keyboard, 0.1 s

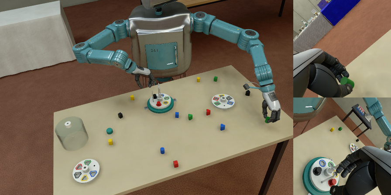R -89 784 1049, 2 100 -5, 97 -1 22, 30, tips 15 25 124, 24 69 125, 7 69 126. L 497 879 831, 0 100 -1, -34 1 94, 13, tips 16 -34 123, 23 -62 124, 6 -61 125. Base. Camera 941, -7 64 77, 99 10 0

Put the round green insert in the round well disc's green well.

R> a9 f12 s11 i1 e1 L> a21 r2 w10 e1 x13 thumb 0 -2 -1 index -1 2 0 middle 0 1 -1
